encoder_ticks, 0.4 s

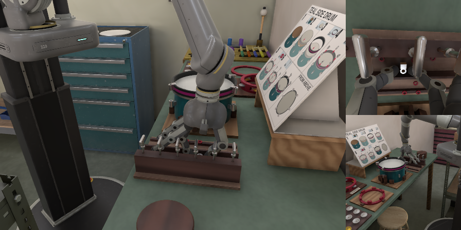R joints -46 70 -44 90 42 59 113, 613 146 27, -6 -3 -100, -86 -50 7, 22, tips 0 -24 176, 30 125 157, 0 21 178, -30 125 157. Torso joints 891. Base. Camera 954 -342 468, -59 65 -47, 75 66 -2
1524,2843,1545,3071,2530,2714,3331,22,0,-24,176,30,125,157,0,21,178,-30,125,157,891,0,0,2048

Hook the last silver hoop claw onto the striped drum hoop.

1524,2843,1545,3071,2529,2714,3331,0,0,-17,176,30,125,157,0,13,178,-30,125,156,891,0,0,2048
